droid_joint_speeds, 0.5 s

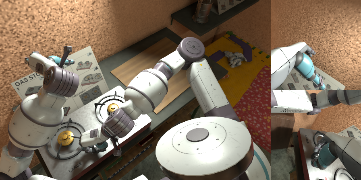R joints 141 11 -88 128 -109 65 -116, 429 255 118, 1 0 -100, 47 88 1, 31, tips 22 30 153, 30 80 155, 6 82 154. L joints 113 52 -33 124 42 -106 109, 738 280 412, 70 -38 -61, -55 -83 -11, 119, tips 21 13 152, 30 -130 154, 6 -130 154. Torso joints 290. Camera 64 254 1013, 52 -27 -81, -44 -90 2

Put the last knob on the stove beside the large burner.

[-0.01, -0.02, -0.04, 0.03, -0.08, 0.03, 0.06, 0.86, 0.000, 0.000, 0.000, 0.000, 0.000, 0.000, 0.000, 0.000, 0.000, 0.00, 0.00, 0.00, 0.00, 0.00, 0.00, 0.00, 0.00, 0.000, 0.000, 0.000, 0.000, 0.000, 0.000, 0.000, 0.000, 0.000, 0.000]
